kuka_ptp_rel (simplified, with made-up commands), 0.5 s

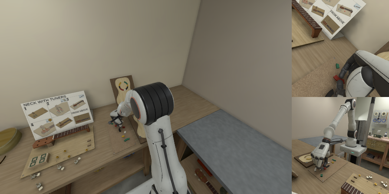R joints -4 20 117 46 14 -65, 645 94 21, 0 0 -100, 95 32 0, 0, tips 24 51 155, 26 80 157, 9 61 97, -14 57 87, -30 57 78. Torso joints 522. Base. Camera 21 119 725, 74 -35 -58, -43 -90 0

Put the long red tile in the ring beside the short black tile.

PTP_REL {A1 0.00, A2 -0.54, A3 0.27, A4 -1.93, A5 -0.10, A6 2.33}
SET_thumb({thumb_x 0.5, thumb_y 2.1, thumb_z 0.0})
SET_index({index_x 0.8, index_y -2.1, index_z -1.6})
SET_middle({middle_x 0.2, middle_y 1.4, middle_z -5.8})
SET_ring({ring_x 0.5, ring_y 1.5, ring_z -4.1})
SET_little({little_x -0.6, little_y 1.3, little_z -4.9})
